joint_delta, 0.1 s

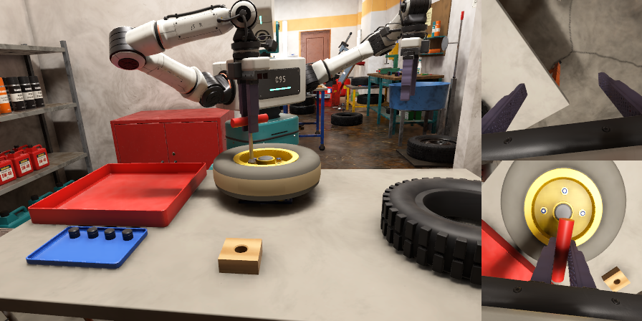R joints 148 63 -123 117 121 -98 144, 351 -299 1047, 0 0 -100, 100 -10 0, 21. L joints 121 44 -97 87 -68 105 -114, 470 250 1078, 0 0 -100, -34 94 0, 128. Torso joints 303. Base. Camera 973 -776 1197, -78 55 -29, 59 80 -6

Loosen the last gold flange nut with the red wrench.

R481504523500495491318479 B500500500
